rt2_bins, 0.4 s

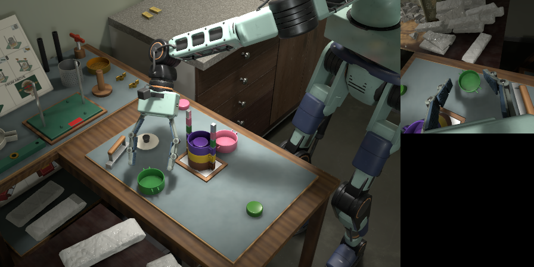R 696 -138 88, 51 42 -75, 64 -77 0, 89. Base. Camera 1164 635 955, -48 -59 -65, -78 63 0

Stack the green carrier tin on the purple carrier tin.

0 128 128 125 128 128 129 91 128 128 128
